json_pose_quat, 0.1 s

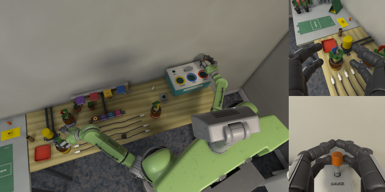R 615 -564 221, 97 -22 -12, -22 -98 2, 0, tips 19 -8 146, 18 5 146, -18 19 147, -18 -18 147. L 524 544 282, 48 66 -57, 81 -59 0, 57, tips 18 37 147, 18 -37 147, -18 -37 147, -18 37 147. Base. Camera -3 323 1446, 40 -25 -88, -49 -87 2
{"right": {"position": [0.615, -0.564, 0.221], "rotation": [0.079, 0.744, -0.077, 0.659], "gripper": 0.000, "thumb": [0.019, -0.008, 0.146], "index": [0.018, 0.005, 0.146], "middle": [-0.018, 0.019, 0.147], "ring": [-0.018, -0.018, 0.147]}, "left": {"position": [0.524, 0.544, 0.282], "rotation": [0.210, -0.790, -0.403, -0.411], "gripper": 0.057, "thumb": [0.018, 0.037, 0.147], "index": [0.018, -0.037, 0.147], "middle": [-0.018, -0.037, 0.147], "ring": [-0.018, 0.037, 0.147]}, "base": [0.000, 0.000, 0.000]}

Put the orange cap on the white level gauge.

{"right": {"position": [0.623, -0.566, 0.214], "rotation": [0.082, 0.729, -0.091, 0.673], "thumb": [0.019, -0.006, 0.144], "index": [0.018, 0.000, 0.144], "middle": [-0.018, 0.015, 0.145], "ring": [-0.018, -0.013, 0.145]}, "left": {"position": [0.524, 0.545, 0.282], "index": [0.018, -0.036, 0.147], "middle": [-0.018, -0.036, 0.147], "ring": [-0.018, 0.036, 0.147]}}
